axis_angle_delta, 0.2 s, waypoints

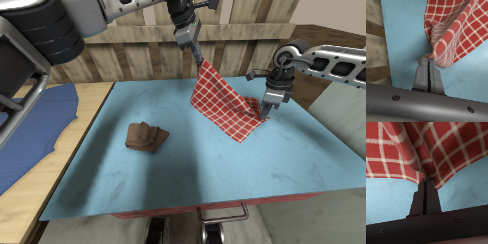R 483 -280 182, -4 -10 -99, 87 -49 2, 2. L 615 -29 337, 24 -41 -88, -92 20 -34, 2. Base. Head 3 46. Camera 120 4 504, 70 4 -72, 5 -100 0

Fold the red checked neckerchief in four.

right position: 0.8 -2.4 3.4; rotation: -0.12 -0.28 0.95 3.7; gripper: 0.6
left position: 0.0 0.0 0.0; gripper: 0.2
base: 0.0 0.0 0.0
